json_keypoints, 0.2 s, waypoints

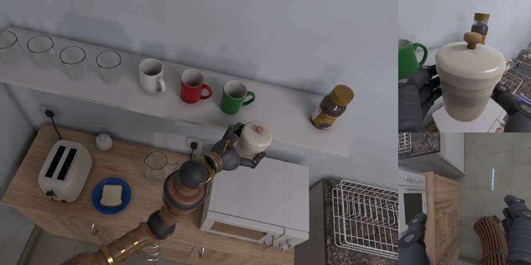R 419 -371 512, 41 1 -91, -62 -73 -29, 126, tips 0 -75 145, 23 74 147, 0 74 147, -23 74 147. L 741 255 789, 97 5 -25, 5 -100 0, 78, tips 0 52 145, 23 -44 147, 0 -44 146, -23 -44 147. Camera 285 31 1574, 37 36 -86, 82 -56 12
{"right": {"points": [370.3, -372.1, 622.0, 464.4, -317.4, 533.2, 373.6, -424.0, 491.5], "thumb": [0.0, -75.3, 145.1], "index": [23.0, 73.6, 146.7], "middle": [0.0, 73.6, 146.7], "ring": [-23.0, 73.6, 146.7]}, "left": {"points": [624.8, 248.4, 818.2, 743.7, 205.7, 788.9, 738.3, 303.6, 788.6], "thumb": [0.0, 51.9, 144.6], "index": [23.0, -43.6, 146.6], "middle": [0.0, -43.8, 146.5], "ring": [-23.0, -43.8, 146.6]}}

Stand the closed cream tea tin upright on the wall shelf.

{"right": {"points": [369.8, -371.4, 622.4, 463.9, -316.8, 533.5, 373.1, -423.4, 491.9]}, "left": {"points": [628.1, 247.5, 826.2, 746.7, 212.3, 797.5, 742.1, 295.4, 797.1], "thumb": [0.0, 26.2, 142.6], "index": [23.0, -29.0, 145.5], "middle": [0.0, -30.1, 145.4], "ring": [-23.0, -29.1, 145.5]}}
